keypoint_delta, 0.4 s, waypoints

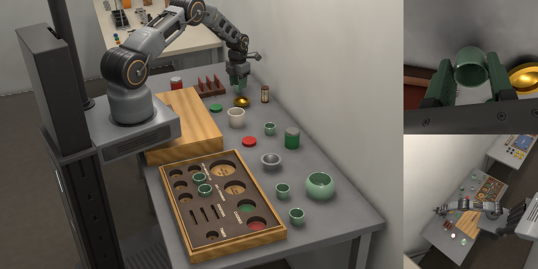R 92 876 1717, -1 100 0, 65 0 -76, 41. Base. Camera 1725, -4 55 84, 100 7 0

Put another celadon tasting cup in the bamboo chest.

R492439440503501497497500503 B500500500
